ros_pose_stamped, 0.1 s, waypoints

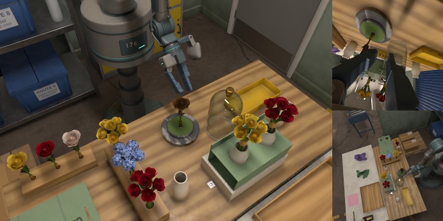R 571 28 153, 70 3 -72, -7 100 -3, 27. Base. Camera 1134 -399 883, -54 32 -78, 52 85 -1
pose: {position: {x: 0.5714, y: 0.0281, z: 0.1526}, orientation: {x: -0.041, y: 0.926, z: -0.002, w: 0.375}}
gripper: {position: 0.0270}
base: {forward: 0.0000, left: 0.0000, turn_left: 0.000}

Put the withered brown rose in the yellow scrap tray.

pose: {position: {x: 0.5762, y: -0.0294, z: 0.1200}, orientation: {x: 0.000, y: 0.907, z: -0.033, w: 0.419}}
gripper: {position: 0.0268}
base: {forward: 0.0002, left: 0.0003, turn_left: -0.001}
